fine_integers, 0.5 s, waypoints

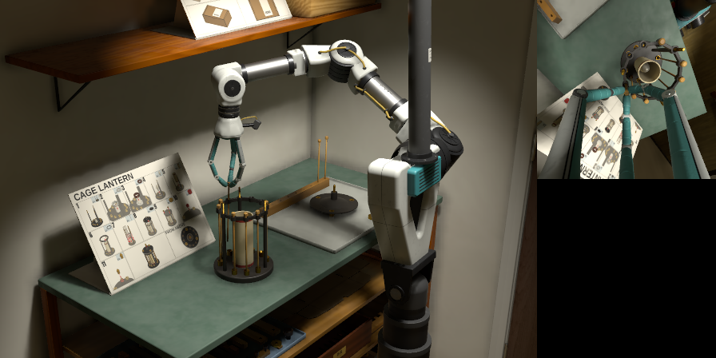R 556 69 254, 2 1 -100, -43 90 0, 7, tips 0 -10 199, 9 5 199, -8 5 199. Base. Camera -777 1592 1108, 57 -73 -38, -79 -61 0
55650,6872,25436,-6849,30424,105,653,0,-986,19854,881,451,19898,-789,479,19891,0,0,0

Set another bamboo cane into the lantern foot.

55930,6837,21436,-6893,30559,126,0,0,204,19443,-751,-592,19108,805,-470,19157,9,51,2
